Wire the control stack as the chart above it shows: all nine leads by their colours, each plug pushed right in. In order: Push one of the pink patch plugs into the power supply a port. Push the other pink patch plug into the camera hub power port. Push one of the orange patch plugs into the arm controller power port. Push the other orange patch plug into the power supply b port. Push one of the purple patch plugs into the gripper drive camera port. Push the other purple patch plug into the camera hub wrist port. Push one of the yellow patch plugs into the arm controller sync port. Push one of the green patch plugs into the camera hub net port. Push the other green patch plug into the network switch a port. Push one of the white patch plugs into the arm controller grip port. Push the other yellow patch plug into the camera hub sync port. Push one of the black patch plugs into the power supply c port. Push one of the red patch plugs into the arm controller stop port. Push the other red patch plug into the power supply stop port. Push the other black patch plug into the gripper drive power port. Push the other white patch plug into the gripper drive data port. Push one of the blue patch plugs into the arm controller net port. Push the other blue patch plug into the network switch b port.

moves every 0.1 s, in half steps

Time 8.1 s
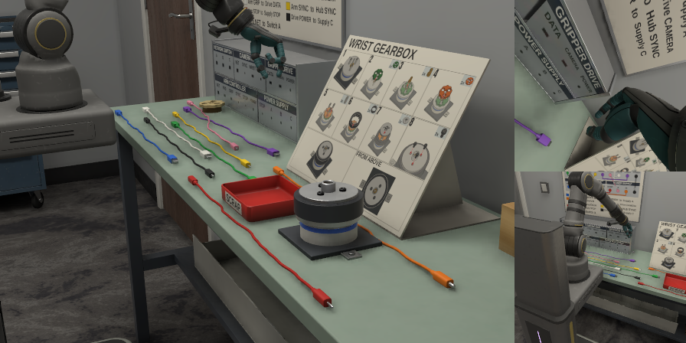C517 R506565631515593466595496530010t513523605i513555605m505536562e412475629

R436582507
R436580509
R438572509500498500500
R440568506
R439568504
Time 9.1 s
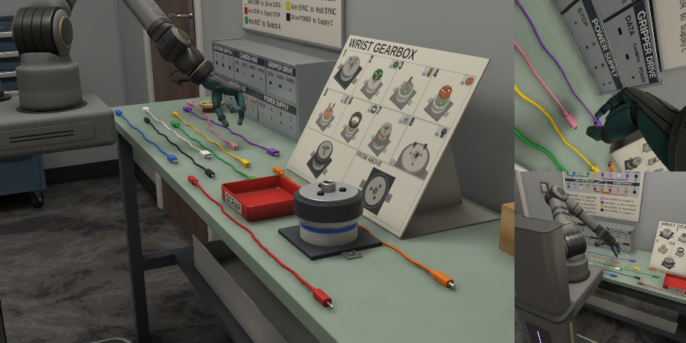C517 R484590634516593466594496533010t513523605i513555605m505536562e402495667

hold
R499524504
R498546507
R498558509
R498554507500502500500
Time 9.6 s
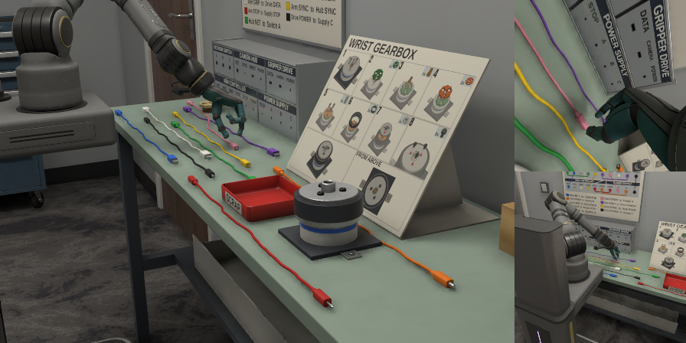C517 R484598635516593466594496533010t513523605i513555605m505536562e403502671

R499544502
R500534502
R502520500
hold
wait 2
Rt501505500i500495500
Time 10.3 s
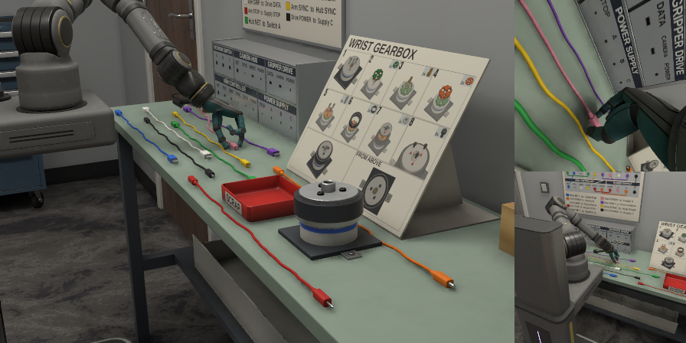C517 R484603635515593466595496532010t512523604i513555605m505536562e405508674

hold
R501502498t501505500i501494500
Rt501506500i501494500
Rt501506500i501494500
Rt501504500i500498500
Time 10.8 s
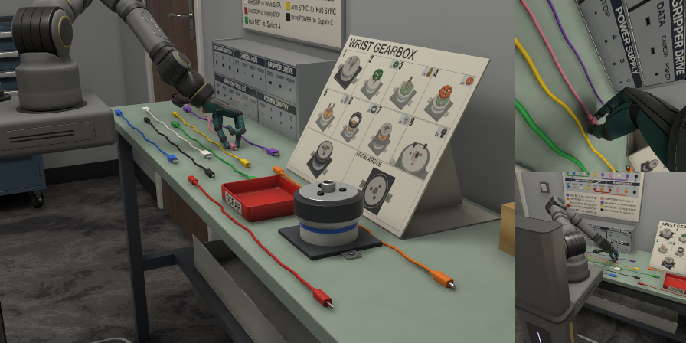C517 R483603635515593466595496532003t511527605i513549606m505536562e405508674

Rt502510497i501490496m500500499
Rt503519493i503482492m500500497
Rt505526488i505476487
Ri504478489m500500497
R500498500t505525489i504476488m500500497
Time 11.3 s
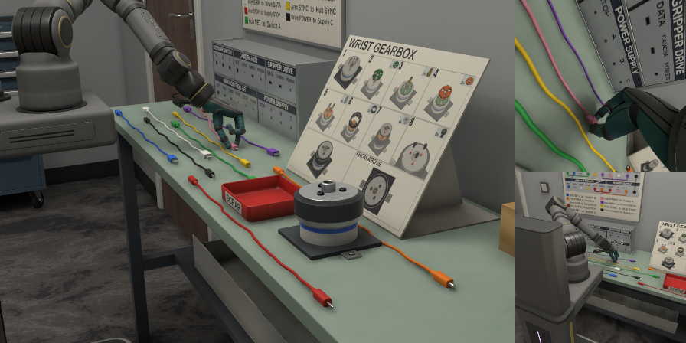C517 R484604635515593466595496532000t511528604i514546605m505536559e405508674

R500488498i504477488
R501472498t505522491i504479490m500500497
R501458498t504515495i503486494e488460482
R501460498t504512496i502489496m500500498
R501474498m500500498
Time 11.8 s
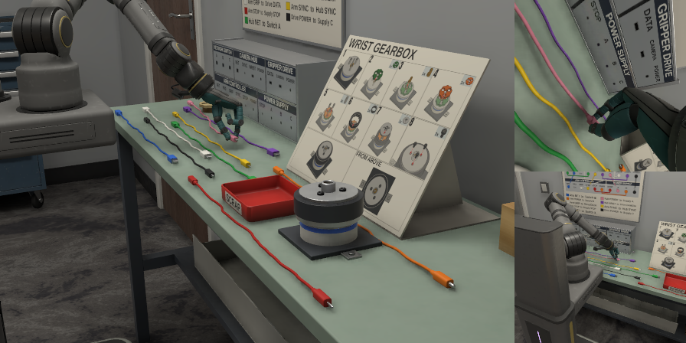C517 R484597635515593466595496532001t511529604i516547606m505537555e403502672

Ri500488495
Rm500501498
R500500500
hold
R503496505500492500500
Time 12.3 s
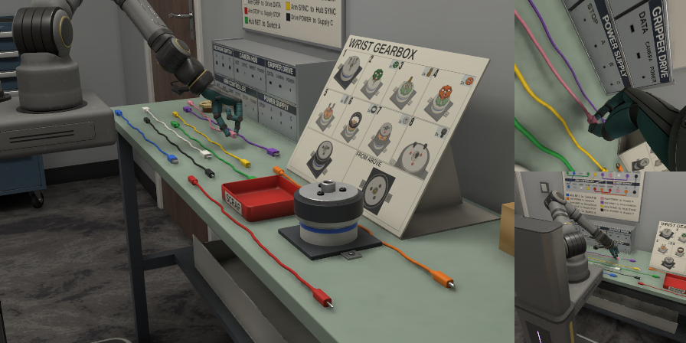C517 R483596635515593466595496532002t512528604i514547606m505538553e402501671

R510488516500476500500
R515480527500464502500
R518478533500458502500
R516476533502456501500e516482482
R516476531502456501500e517486484
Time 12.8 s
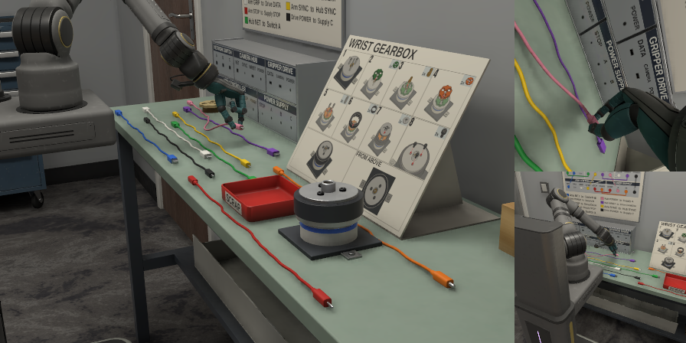C517 R487592641523593471583497555002t512528604i514547606m505538553e405498668

R512478532503456503500
R506484532501458504500
R497488532500458502500
R489492529500458502500
R482494529500456502500e507498496
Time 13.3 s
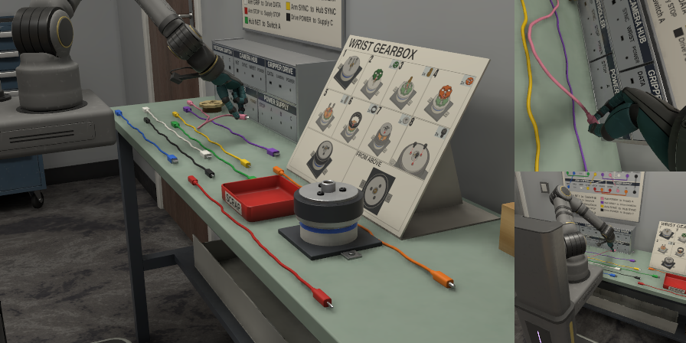C517 R487589649530594481560498580002t512528604i514547606m505538553e407495664

R480498529500456502500e510502498
R484502527500456502500e514506499
R492506525501458504500e522510499
R500510525501458504500
R508512525501458504500
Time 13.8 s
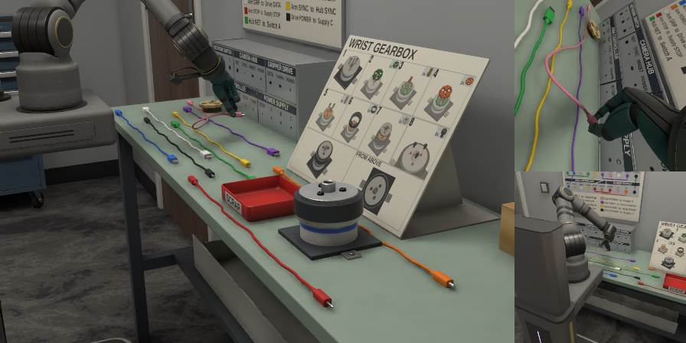C517 R484589656533594491529499596002t512528604i514547606m505538553e411496664

R512512524500456502500
R517514521500456502500
R519514520499456502500t503514496i501486495
R519514520499458502500t503512497i501488496
R520514522500458502500t503515495i502485494e537538499
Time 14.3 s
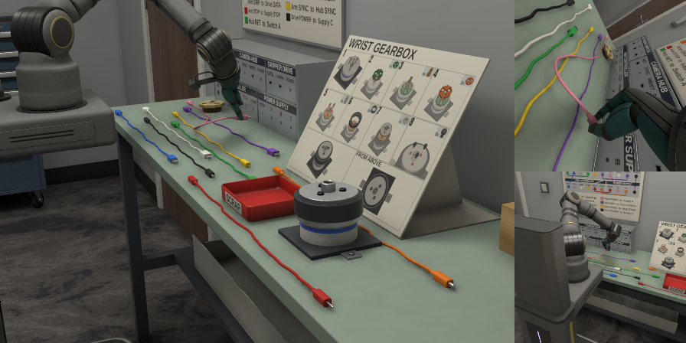C517 R488593662532595502494500600002t512528605i513547606m505538553e420502663

R520514522500458502500t503518494i503483493
R522514522500460502500t504520492i504481491
R526512521500466500500t504522491i504479490
R529508518500476500500t504524490i503476488
R528504516t504525489
